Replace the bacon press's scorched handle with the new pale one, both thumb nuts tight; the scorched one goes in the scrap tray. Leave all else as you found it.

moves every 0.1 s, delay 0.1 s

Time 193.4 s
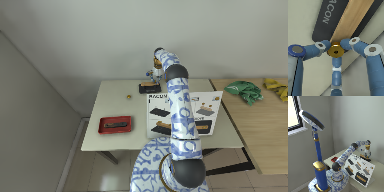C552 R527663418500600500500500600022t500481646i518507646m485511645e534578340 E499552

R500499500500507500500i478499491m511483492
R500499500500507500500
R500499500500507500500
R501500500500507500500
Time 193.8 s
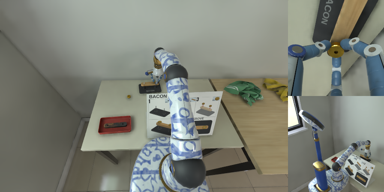C552 R527663418500600500509500600022t500481646i517507646m484511646e533579340 E499552

R500500500500499500500i478499490m511482490
hold
hold
hold
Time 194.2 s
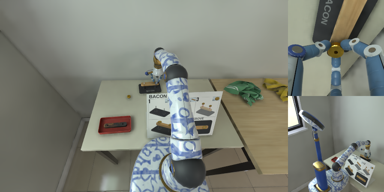C552 R527663418500600500508500600022t500481646i516509646m484510646e533579340 E499552

hold
Rt501511495i484496493m511489493
R500499500500500500500t500504499i493500498m504495498
R500499500500499500500t500499500i501500500m499500500
R500498500t500499500i501501500m499500500
R500491500t500498500i501501500m498500500
R500482499501498500500t500498500i501502500m498500500
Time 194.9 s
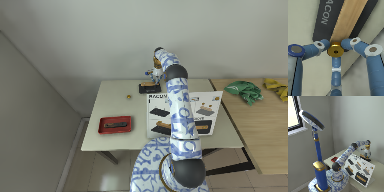C552 R527662418500600500507500600026t500479646i519509646m482511646e533579340 E499552

R498472498508491500500t500495500i504503500m496502500
R494469496515484500500t500491500i509506500m492505500
R486473491523481500500t500492500m492504500
R479483488528480499500t500494500
